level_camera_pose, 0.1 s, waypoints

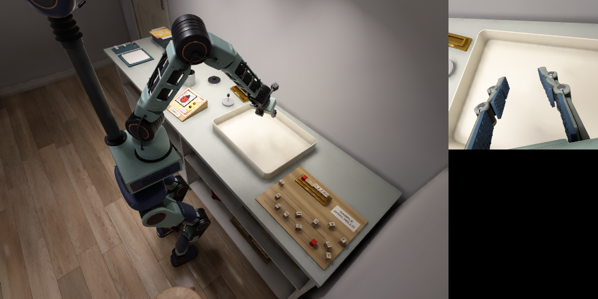R 225 735 884, 29 77 56, 88 1 -47, 54. Base. Camera 1714, 2 75 66, 100 -3 0
R556684471529577556588501453054 B500500500

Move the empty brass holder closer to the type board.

R552684490515576563597501476054 B500499500
